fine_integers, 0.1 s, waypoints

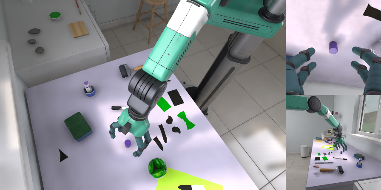R 297 692 54, 11 32 -94, -95 33 0, 79, tips 18 -47 147, 18 48 146, -18 49 147, -18 -49 147. Camera 232 829 625, 11 -50 -86, -95 -31 6
29656,69215,5421,-16507,23177,2953,7927,1837,-4678,14662,1842,4850,14644,-1842,4874,14698,-1842,-4881,14696

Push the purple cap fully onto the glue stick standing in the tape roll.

29893,69868,4311,-16508,23171,2958,6072,1837,-3667,14654,1842,3876,14645,-1842,3963,14699,-1842,-3969,14697
